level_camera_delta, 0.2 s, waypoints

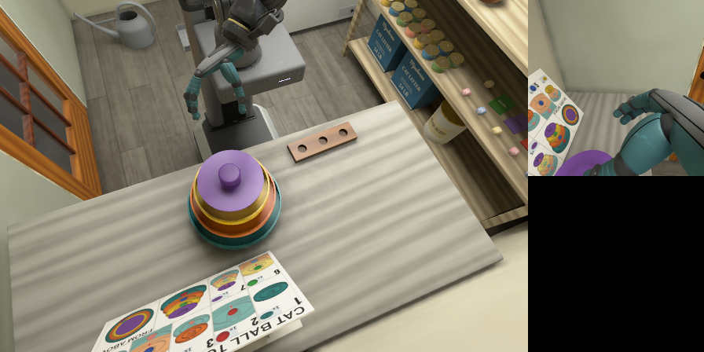R -68 451 322, 12 69 -72, -99 3 -14, 70, tips 13 -2 104, 18 81 105, 3 81 105. Base. Camera 1598, 3 92 40, 100 -3 0

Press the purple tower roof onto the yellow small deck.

done
